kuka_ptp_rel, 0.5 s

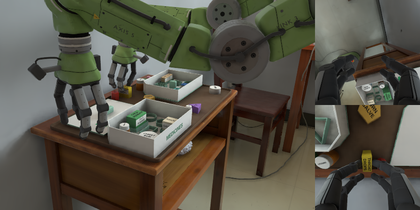R joints -9 36 10 46 149 99 66, 672 -112 48, 17 1 -98, -4 100 1, 20, tips 18 -18 147, 18 17 147, -18 16 147, -18 -16 146. L joints 20 -17 63 67 119 149 -101, 450 333 129, 0 0 -100, 94 -34 0, 64, tips 18 40 147, 18 -40 147, -18 -40 146, -18 40 146. Torso joints 695. Base. Camera 30 767 405, 45 -81 -37, -87 -49 2

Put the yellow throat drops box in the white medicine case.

R: PTP_REL {A1 -0.25, A2 -2.48, A3 3.93, A4 3.11, A5 -2.59, A6 6.23, A7 -4.39}
R: GRIP(1.2)
R: SET_thumb({thumb_x 0.0, thumb_y 13.0, thumb_z -5.2})
R: SET_index({index_x 0.0, index_y -17.3, index_z -7.4})
R: SET_middle({middle_x 0.0, middle_y -15.7, middle_z -6.7})
R: SET_ring({ring_x 0.0, ring_y 15.6, ring_z -6.4})
L: PTP_REL {A1 0.02, A2 -0.09, A3 0.06, A4 0.06, A5 -0.01, A6 0.02, A7 -0.04}
